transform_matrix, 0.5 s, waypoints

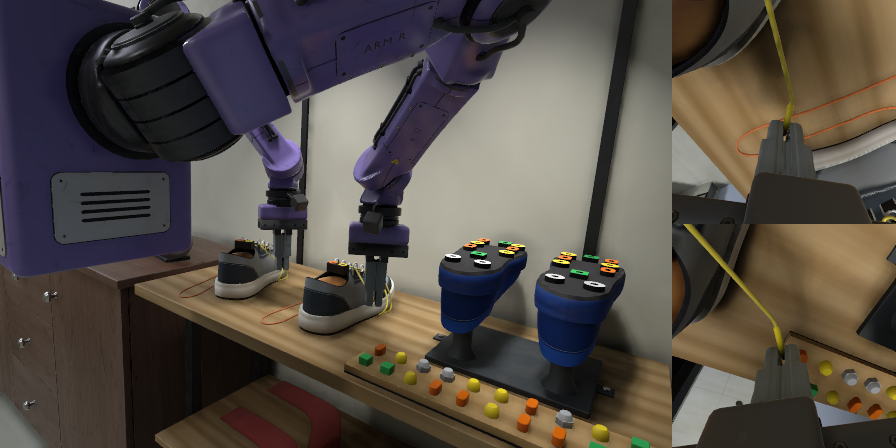R 426 -224 889, -7 -5 -100, 61 -79 0, 4. L 455 27 888, -5 -7 -100, 84 -55 0, 4. Base. Camera -131 -578 1124, 77 61 -17, 63 -78 5
right matrix: 0.792 0.607 -0.067 0.426 0.606 -0.794 -0.046 -0.224 -0.081 -0.004 -0.997 0.889; gripper: 0.004
left matrix: 0.545 0.837 -0.048 0.455 0.834 -0.547 -0.070 0.027 -0.085 -0.002 -0.996 0.888; gripper: 0.004
base: 0.000 0.000 0.000

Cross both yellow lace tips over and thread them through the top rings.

right matrix: 0.989 0.098 -0.110 0.393 0.098 -0.995 -0.007 -0.220 -0.111 -0.004 -0.994 0.833; gripper: 0.000
left matrix: 0.897 0.431 -0.098 0.421 0.428 -0.902 -0.045 0.018 -0.108 -0.002 -0.994 0.832; gripper: 0.000
